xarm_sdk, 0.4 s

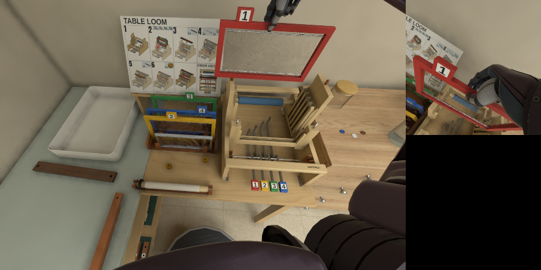R 575 -272 1275, 6 20 -98, 97 -26 1, 7, tips 12 30 104, 20 49 105, 6 50 105, -8 34 48, -18 34 44. Base. Head -10 56. Camera 122 -15 1487, 55 -9 -83, -17 -99 0
arm.set_servo_cartesian([575.0, -271.6, 1274.6, 179.6, -11.8, 75.1])
arm.set_gripper_position(76)
arm.move_thumb(12.5, 29.9, 104.0)
arm.move_index(20.4, 49.3, 104.9)
arm.move_middle(5.7, 50.0, 104.7)
arm.move_ring(-8.1, 34.2, 47.9)
arm.move_little(-18.0, 33.9, 43.7)
base.move(0.0, 0.0, 0.0)
head.move(-9.9, 55.9)

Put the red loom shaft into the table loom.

arm.set_servo_cartesian([556.7, -338.8, 1264.6, 179.6, -11.3, 75.1])
arm.set_gripper_position(0)
arm.move_thumb(14.4, 45.6, 97.8)
arm.move_index(18.6, 43.0, 102.5)
arm.move_middle(5.0, 43.4, 101.6)
arm.move_ring(-8.2, 33.9, 48.5)
arm.move_little(-17.7, 34.0, 43.7)
